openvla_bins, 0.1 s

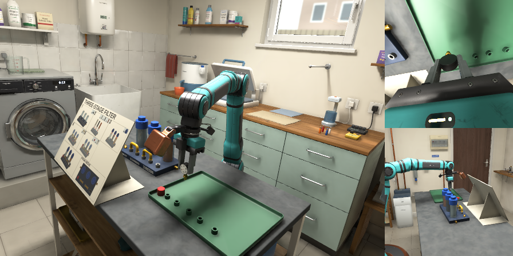R -24 140 871, -12 96 27, 69 27 -67, 38. Base. Camera 1378, 7 -95 -31

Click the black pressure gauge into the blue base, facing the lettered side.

118 121 144 129 125 127 0 128 128 128
